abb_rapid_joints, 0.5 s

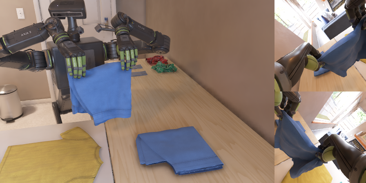R joints 116 41 -78 114 77 -83 60, 467 -91 1105, 21 5 -98, 94 26 21, 2, tips 17 33 124, 22 51 126, 2 48 126, -13 47 122, -28 49 109. L joints 102 36 -61 113 70 -96 58, 472 94 1104, 19 -4 -98, -95 23 -19, 3, tips 15 -32 124, 22 -49 125, 4 -50 127, -13 -48 122, -28 -49 109. Torso joints 309. Base. Camera 1350 -303 1423, -81 42 -41, 47 88 -2
T_ROB_R: MoveAbsJ [116.1,41.3,-78.4,114.5,77.3,-82.9,60.4], vmax, fine, tool0;
T_ROB_R: g_MoveTo 1.6;
T_ROB_R: Set_thumb [17.0,33.2,124.4];
T_ROB_R: Set_index [21.9,51.2,126.0];
T_ROB_R: Set_middle [1.9,48.4,125.9];
T_ROB_R: Set_ring [-13.0,47.4,121.5];
T_ROB_R: Set_little [-27.6,49.3,109.3];
T_ROB_L: MoveAbsJ [102.1,36.4,-61.4,112.8,69.8,-96.1,57.6], vmax, fine, tool0;
T_ROB_L: g_MoveTo 3.0;
T_ROB_L: Set_thumb [15.3,-31.5,124.4];
T_ROB_L: Set_index [21.7,-49.4,125.4];
T_ROB_L: Set_middle [3.7,-49.7,126.9];
T_ROB_L: Set_ring [-12.9,-47.7,121.8];
T_ROB_L: Set_little [-28.0,-49.1,109.3];
Set_torso [309.2];
Set_base [0.0,0.0,0.0];

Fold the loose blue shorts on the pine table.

T_ROB_R: MoveAbsJ [116.4,41.0,-78.3,114.4,77.5,-83.3,60.6], vmax, fine, tool0;
T_ROB_R: g_MoveTo 0.0;
T_ROB_R: Set_thumb [20.0,70.7,106.3];
T_ROB_R: Set_index [18.6,28.0,114.6];
T_ROB_R: Set_middle [4.8,37.4,120.1];
T_ROB_R: Set_ring [-12.8,46.8,121.2];
T_ROB_R: Set_little [-27.5,50.1,109.3];
T_ROB_L: MoveAbsJ [102.1,36.5,-61.3,112.8,69.9,-96.1,57.5], vmax, fine, tool0;
T_ROB_L: g_MoveTo 0.0;
T_ROB_L: Set_thumb [19.9,-70.0,106.3];
T_ROB_L: Set_index [18.1,-27.5,114.1];
T_ROB_L: Set_middle [4.8,-36.2,119.1];
T_ROB_L: Set_ring [-12.5,-47.1,122.1];
T_ROB_L: Set_little [-27.5,-49.4,109.3];
Set_base [-0.1,-0.2,0.0];
